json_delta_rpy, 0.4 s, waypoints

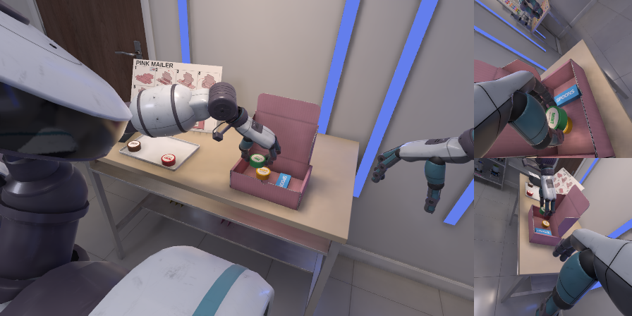R 676 -443 1007, -1 0 -100, 52 85 0, 110, tips 21 -8 153, 30 123 154, 6 123 155. L 770 -39 913, 30 9 -95, -28 96 0, 45, tips 22 -23 153, 30 -90 154, 5 -88 154. Base. Camera 43 -249 1445, 76 30 -58, 39 -92 4

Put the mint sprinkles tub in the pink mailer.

{"right": {"position": {"x": 0.3, "y": 0.7, "z": 0.1}, "rotation": {"roll": 0.1, "pitch": -0.1, "yaw": 0.0}, "grip": 0.92, "thumb": {"thumb_x": -0.2, "thumb_y": 0.1, "thumb_z": 0.0}, "index": {"index_x": 0.0, "index_y": -0.8, "index_z": 0.2}, "middle": {"middle_x": 0.0, "middle_y": -0.6, "middle_z": 0.0}}, "left": {"position": {"x": 49.6, "y": -11.6, "z": -47.0}, "rotation": {"roll": -0.3, "pitch": -0.4, "yaw": 0.0}, "grip": 0.26, "thumb": {"thumb_x": 1.3, "thumb_y": -12.1, "thumb_z": -1.5}, "index": {"index_x": -0.3, "index_y": 8.8, "index_z": -1.5}, "middle": {"middle_x": 0.2, "middle_y": 3.6, "middle_z": -0.9}}, "base": {"forward": 0.1, "left": 0.0, "turn_left": 0.0}}
